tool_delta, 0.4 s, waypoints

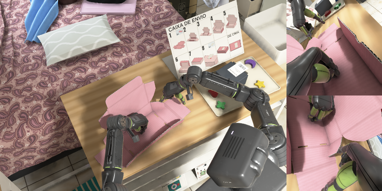R 70 1300 883, 6 100 0, -99 6 9, 72, tips 15 -12 123, 15 106 123, 6 44 74, -10 40 66, -21 39 60. L -78 1335 746, 4 100 3, -75 5 -65, 0, tips 13 -57 117, 20 -39 120, 5 -39 119, -10 -43 56, -22 -42 51. Base. Camera 1347, -4 81 58, 100 5 0

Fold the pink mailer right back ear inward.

R548506503500500500501t500500500i500502499m500500500r500500500l500500500 L502504517499501500500t505491495i500501500m501501500r500500500l501501500 B500500500
